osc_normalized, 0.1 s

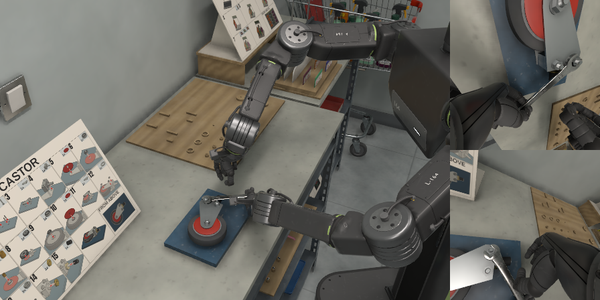R 583 -28 89, -3 27 -96, 32 -91 -26, 10, tips 14 23 91, 14 56 91, 6 36 62, -8 34 56, -18 33 50. L 517 -16 66, 0 -100 0, 0 0 100, 0, tips 15 -45 100, 20 -48 104, 6 -40 103, -8 -36 47, -18 -35 43. Base. Camera 709 925 938, -10 -79 -61, -99 13 0

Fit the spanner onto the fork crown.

[0.001, -0.003, -0.001, 0.000, 0.000, 0.000, 0.73, 0.000, 0.000, 0.000, 0.000, 0.000, 0.000, 0.000, 0.000, 0.000, 0.000, 0.000, 0.000, 0.000, 0.000, 0.000, 0.001, 0.020, 0.002, 0.001, 0.000, -0.051, 1.00, 0.000, 0.000, 0.000, 0.000, 0.000, 0.000, 0.000, 0.000, 0.000, 0.000, 0.000, 0.000, 0.000, 0.000, 0.000, 0.000, 0.000, 0.000]
